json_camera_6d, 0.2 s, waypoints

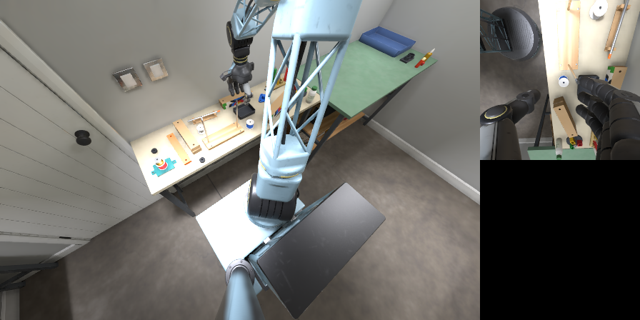R 9 -335 833, 4 47 88, -48 -77 43, 70, tips 0 -49 176, 30 44 178, 0 44 178, -30 44 178. Base. Camera 864, 0 -49 -87
{"arm": {"position": [0.009, -0.335, 0.833], "rotation": [-0.878, 0.437, -0.197, -0.478, -0.767, 0.428], "gripper": 0.070, "thumb": [0.000, -0.049, 0.176], "index": [0.030, 0.044, 0.178], "middle": [0.000, 0.044, 0.178], "ring": [-0.030, 0.044, 0.178]}, "base": [0.000, 0.000, 0.000]}

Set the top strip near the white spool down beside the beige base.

{"arm": {"position": [-0.050, -0.333, 0.825], "rotation": [-0.963, 0.251, -0.096, -0.267, -0.846, 0.461], "gripper": 0.070, "thumb": [0.000, -0.047, 0.176], "index": [0.030, 0.045, 0.178], "middle": [0.000, 0.045, 0.178], "ring": [-0.030, 0.045, 0.178]}, "base": [0.000, 0.000, 0.000]}
